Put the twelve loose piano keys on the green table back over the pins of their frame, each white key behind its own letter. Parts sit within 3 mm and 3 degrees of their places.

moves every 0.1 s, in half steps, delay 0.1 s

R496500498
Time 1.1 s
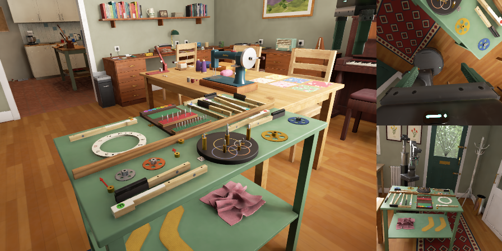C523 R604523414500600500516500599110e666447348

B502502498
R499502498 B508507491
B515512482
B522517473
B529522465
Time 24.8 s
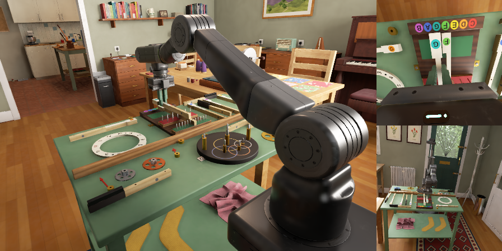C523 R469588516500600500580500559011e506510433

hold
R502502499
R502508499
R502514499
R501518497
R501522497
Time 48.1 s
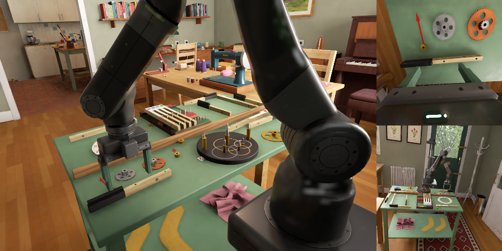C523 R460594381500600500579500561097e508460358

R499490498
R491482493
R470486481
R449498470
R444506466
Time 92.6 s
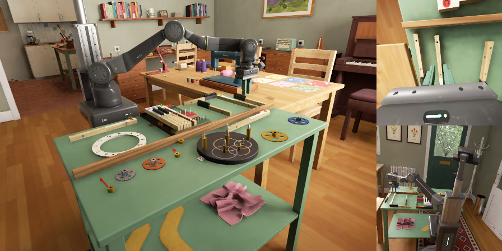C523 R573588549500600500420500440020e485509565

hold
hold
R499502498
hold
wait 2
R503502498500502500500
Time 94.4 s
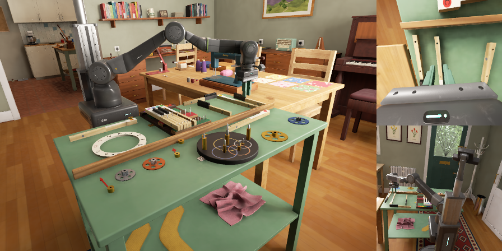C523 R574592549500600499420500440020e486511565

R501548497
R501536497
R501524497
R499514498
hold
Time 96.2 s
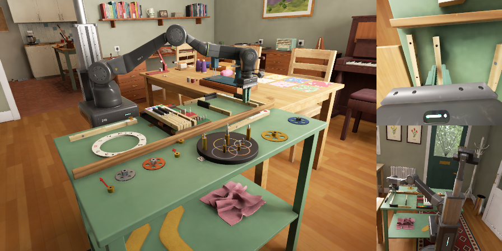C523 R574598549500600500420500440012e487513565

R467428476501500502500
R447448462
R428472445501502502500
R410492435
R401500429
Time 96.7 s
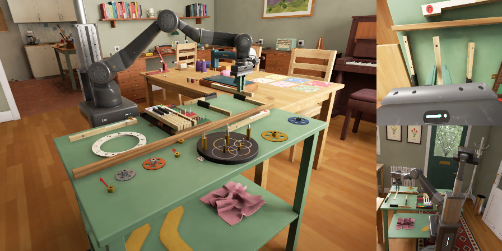C523 R562582541500600500420500440012e478496561

R399500428501500502500
R399500428
R401502429501502502500
R401502429
R399500428501500502500
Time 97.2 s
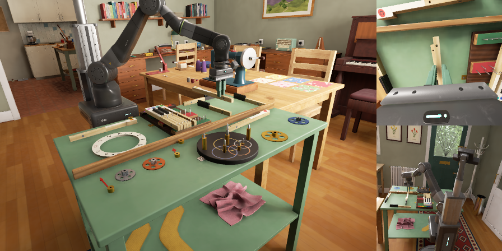C523 R535582521500600501419500441012e462478551

R399500428501500502500
R401502429501502502500
R409502433
R418504442502500503500
R438510455
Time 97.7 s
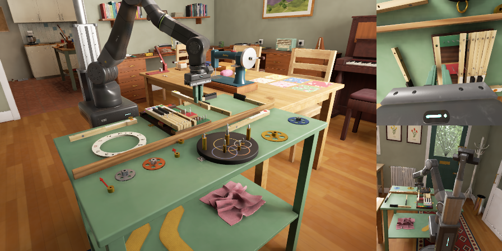C523 R507582502499600502419500442012e448469542

R458514469
R478516483
R495516491
R500514496
R499510498
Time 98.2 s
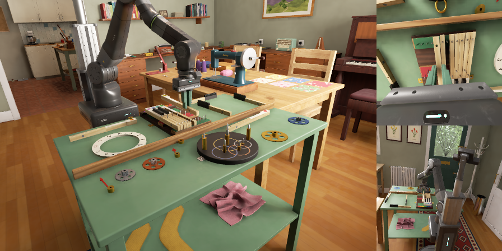C523 R497585495498600503419500442012e445468538

hold
hold
hold
R502502496
R502504496
R501506497
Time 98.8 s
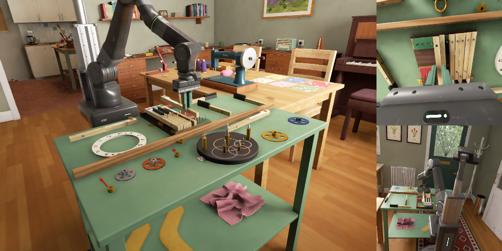C523 R497586495498600503419500442012e445468537

R500506500
hold
R501504497
hold
hold
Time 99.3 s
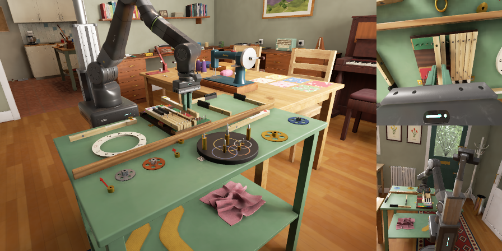C523 R497587495498600503419500442012e446469537

hold
R501506497
R501510497
R501516497
R501520497
R499522498499500498500
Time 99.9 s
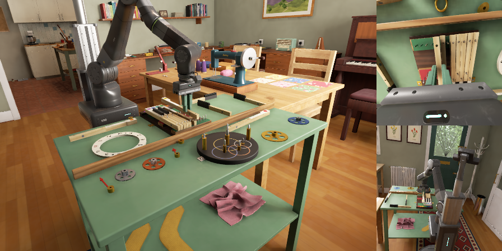C523 R497589495498600503419500442012e447469537

R499520498498500497500
R501516497496500498500
R501510497496500498500
R500506500
hold
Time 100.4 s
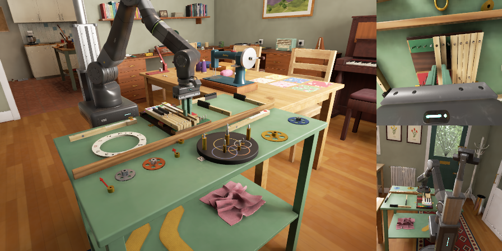C523 R497593495500600500419500442012e448470537

hold
hold
R501502497500500500510
R501502497500500500506
hold
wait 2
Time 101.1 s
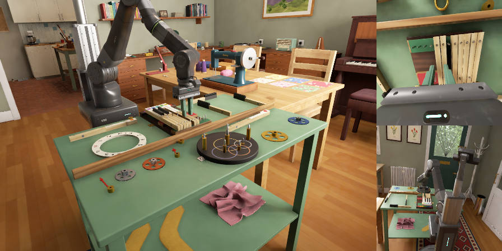C523 R497594495500600500419500442022e448470537

hold
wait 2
R498486497
R492474495500502500500
R474476492500510500500
R452486489500520500500
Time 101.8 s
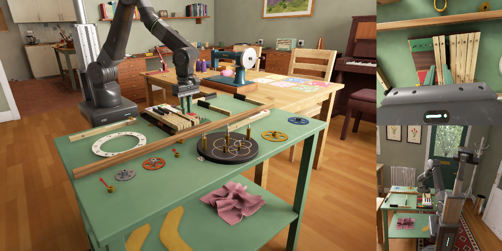C523 R496590495500600499419500442018e446469537

R421494482500532500500
R398500477502544499503
R382502475503550501500
R377502473501550502500
R376502472498550501500
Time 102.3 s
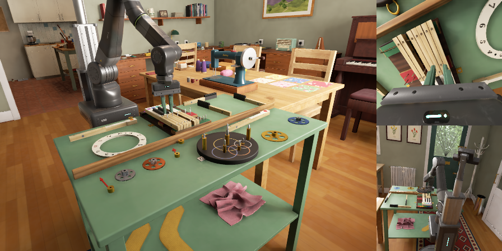C523 R473588490501600500404501473018e433462536

R376502472498552501500
R374502473501552502500
R374502473501552502500
R376502472501552502500
R375504470501552502500
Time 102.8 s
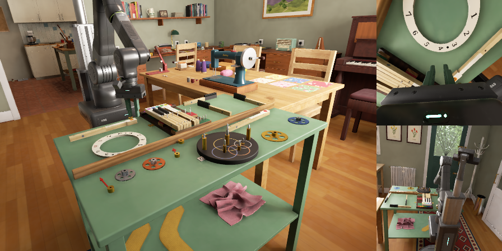C523 R438588483501600500402501522021e416456533

R375502470498552501500
R376502472499552503500
R381504473501548502500
R391506474501544502500
R416510480499536503500
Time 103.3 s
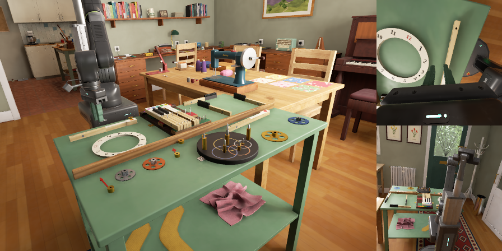C523 R404588475501600500425500566021e402455528

R442514486499524503500
R469520491499512503500
R490520494
R501516497
R502512499500500500500
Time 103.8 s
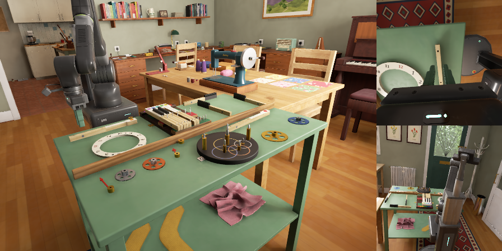C523 R389592473500600500440500580021e396457522

R502506499
hold
hold
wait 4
R503510501
R503522501
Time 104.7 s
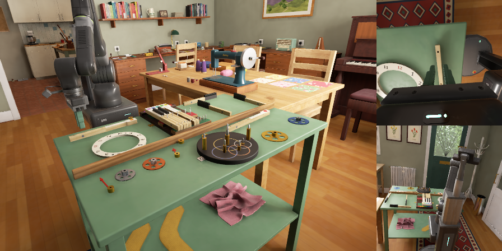C523 R389593472500600500440500580021e397457521

R502536499
R502544499
R502538499
R502526499
R502514499
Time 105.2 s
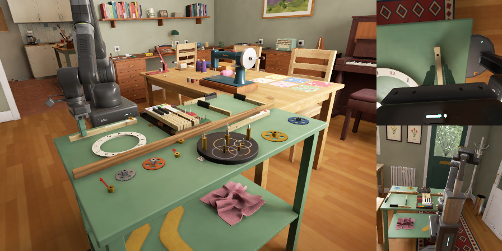C523 R390602473500600500440500580021e398461513

hold
hold
R502502499500500500479
hold
hold
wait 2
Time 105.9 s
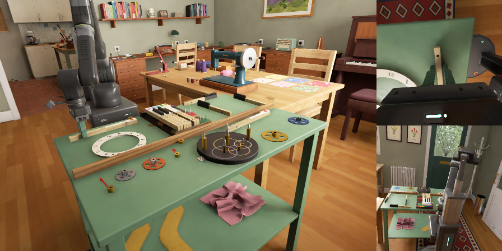C523 R390603473500600500440500580018e399462511

hold
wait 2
R502484499
R502464499
R509438499500496500500
R523420503500492500500
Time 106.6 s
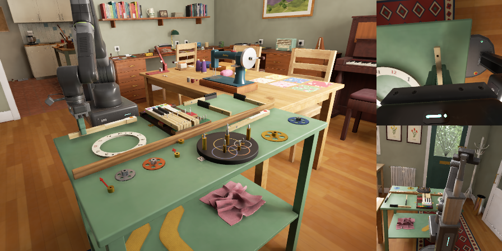C523 R390599473500600500440500580012e398460515

R549428508500484500500
R574450511500472500500
R603476516503462501500
R620494521502456499500
R630502522502452499500
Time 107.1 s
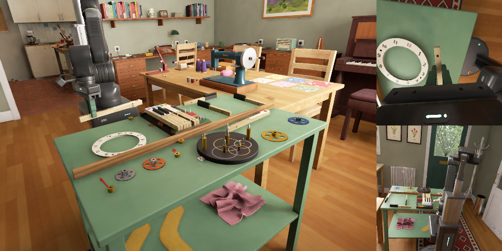C523 R406583476499600500424500565012e401453532

R630504522502450499500
R630504522501450497500
R630504522501452497500
R632504521502452499500
R632504521502450499500
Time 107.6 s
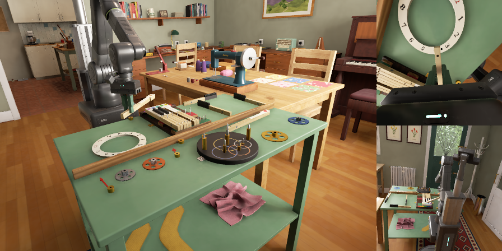C523 R441583483499600500403500524012e415455535

R630502522501450497500
R630502522501452497500
R632504521502452499500
R630504522502452499500
R624504521500454500500
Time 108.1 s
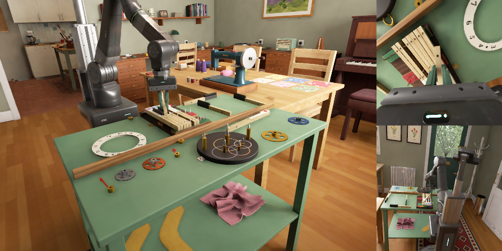C523 R477583490499600500403499477012e433461537

R614506518499456498500
R590510514501466497500
R563514509502476499500
R534518503502486499500
R513520499
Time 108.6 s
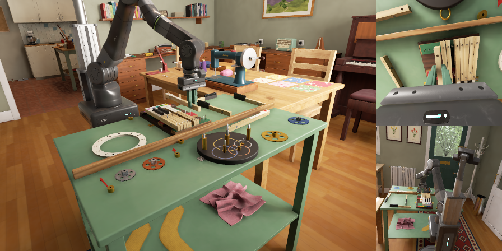C523 R504585495500600500417500444012e448470538

R503514498
R499510498
R498506497
hold
hold
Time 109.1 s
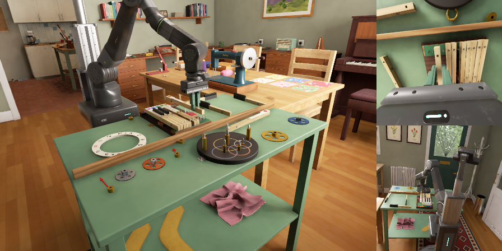C523 R506588495500600500418500442012e450471538

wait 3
R499502498
hold
hold
R501506497
R500510496
R498516497
R499520498
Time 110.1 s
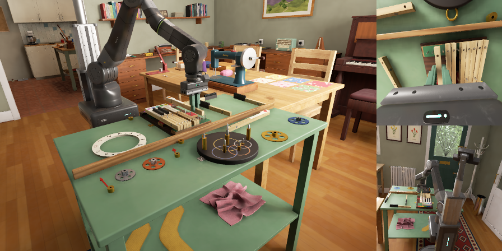C523 R506589495500600500418500442012e450472537

R502524499
R501524497
R499524498
R499522498501498502500
R501518497
